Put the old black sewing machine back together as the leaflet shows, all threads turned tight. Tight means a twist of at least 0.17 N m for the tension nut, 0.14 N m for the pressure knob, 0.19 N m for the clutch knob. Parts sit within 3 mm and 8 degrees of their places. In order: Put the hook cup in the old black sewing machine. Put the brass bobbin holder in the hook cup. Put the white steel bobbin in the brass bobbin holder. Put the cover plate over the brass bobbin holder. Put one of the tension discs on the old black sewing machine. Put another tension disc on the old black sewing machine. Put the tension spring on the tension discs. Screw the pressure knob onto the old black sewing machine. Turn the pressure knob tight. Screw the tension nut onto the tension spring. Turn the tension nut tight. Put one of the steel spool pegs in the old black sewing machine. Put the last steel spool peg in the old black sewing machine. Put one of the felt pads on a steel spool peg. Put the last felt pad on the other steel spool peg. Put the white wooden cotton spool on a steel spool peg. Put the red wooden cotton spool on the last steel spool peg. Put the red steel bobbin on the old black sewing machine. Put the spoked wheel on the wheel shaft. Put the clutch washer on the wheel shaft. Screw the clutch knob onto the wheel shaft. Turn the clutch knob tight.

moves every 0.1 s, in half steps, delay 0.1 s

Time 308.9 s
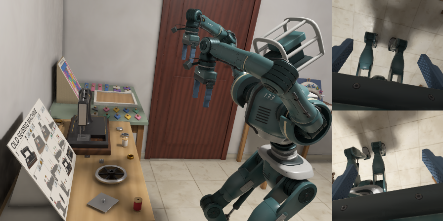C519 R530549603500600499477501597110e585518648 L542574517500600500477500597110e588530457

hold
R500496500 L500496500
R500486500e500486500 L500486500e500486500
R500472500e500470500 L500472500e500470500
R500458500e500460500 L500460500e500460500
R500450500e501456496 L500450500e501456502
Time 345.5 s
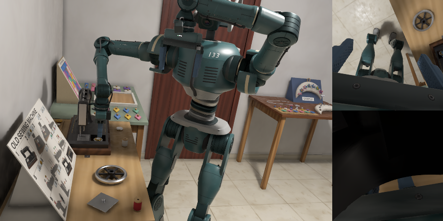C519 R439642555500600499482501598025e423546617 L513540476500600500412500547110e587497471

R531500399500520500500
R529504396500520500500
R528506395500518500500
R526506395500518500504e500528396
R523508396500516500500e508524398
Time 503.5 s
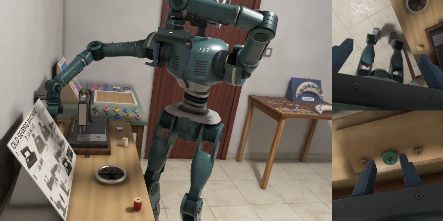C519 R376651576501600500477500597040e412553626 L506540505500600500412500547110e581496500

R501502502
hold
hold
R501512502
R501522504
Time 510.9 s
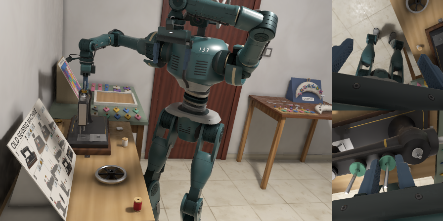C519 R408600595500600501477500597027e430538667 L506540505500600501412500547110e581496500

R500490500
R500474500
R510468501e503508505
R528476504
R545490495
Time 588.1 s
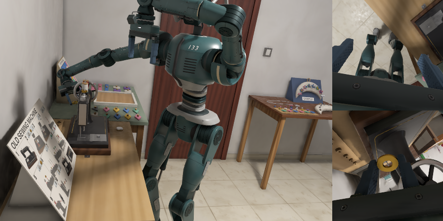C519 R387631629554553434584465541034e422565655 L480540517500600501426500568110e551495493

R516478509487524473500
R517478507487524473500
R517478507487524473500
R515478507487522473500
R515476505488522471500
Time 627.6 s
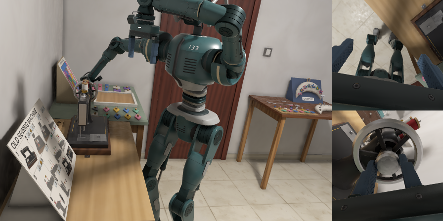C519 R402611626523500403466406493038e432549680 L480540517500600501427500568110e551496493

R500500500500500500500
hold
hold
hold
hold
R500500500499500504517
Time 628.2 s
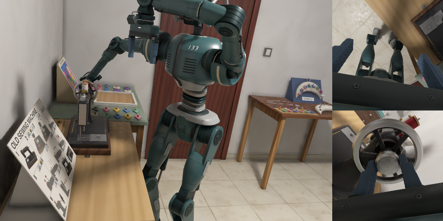C519 R402611626523500403462408491038e432549680 L480540517500600501426500568110e551496493

hold
hold
R501500498
hold
R498500514
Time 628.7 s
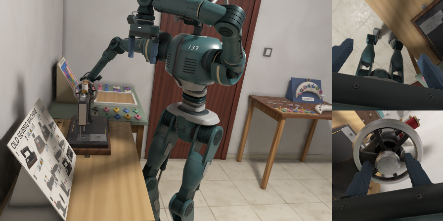C519 R402611626523500403464407492055e432549680 L480540517500600501426500568110e551496493

R493500536
R495498551
R500492561
R516484557
R533480543
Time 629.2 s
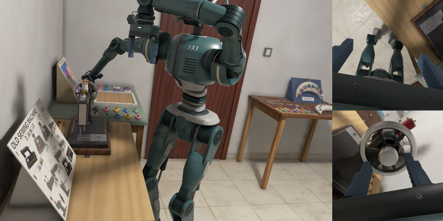C519 R402610637522500403464407492055e433549680 L480540517500600501427500568110e551496493

R534480525
R528484513
R517492507
hold
hold
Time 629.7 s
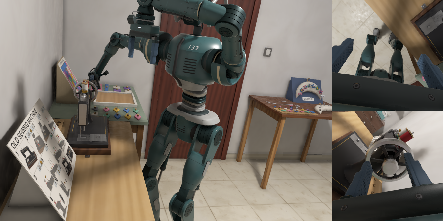C519 R409606643522500402464407492055e432541681 L480540517500600501426500568110e551496493

hold
hold
hold
hold
hold
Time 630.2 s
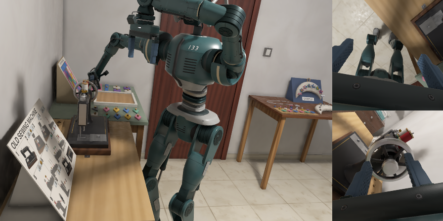C519 R409606643522500403464407492055e432541681 L480540517500600501427500568110e551496493

hold
hold
hold
hold
hold
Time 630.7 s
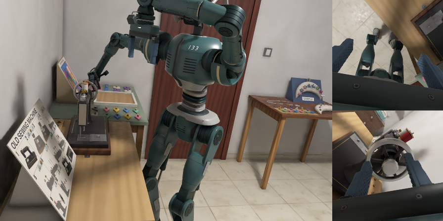C519 R409606643522500403464407492055e432541681 L480540517500600501427500568110e551496493

done
